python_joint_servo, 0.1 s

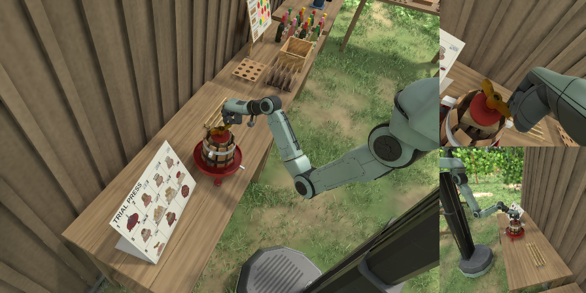R joints 11 15 109 19 -75 -20, 686 -30 282, 25 6 -97, 94 20 26, 0, tips 27 53 96, 24 53 147, 8 52 90, -13 49 80. Torso joints 785. Base. Camera 84 667 1158, 44 -49 -75, -68 -73 8
arm.servo_j([0.197, 0.254, 1.904, 0.337, -1.306, -0.350])
arm.gripper.move(0.000)
arm.move_thumb(0.027, 0.053, 0.096)
arm.move_index(0.024, 0.053, 0.147)
arm.move_middle(0.008, 0.052, 0.090)
arm.move_ring(-0.013, 0.049, 0.080)
torso.move(0.785)
base.move(0.000, 0.000, 0.000)

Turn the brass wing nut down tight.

arm.servo_j([0.208, 0.172, 2.015, 0.338, -1.338, -0.349])
arm.move_thumb(0.027, 0.053, 0.097)
arm.move_index(0.024, 0.051, 0.146)
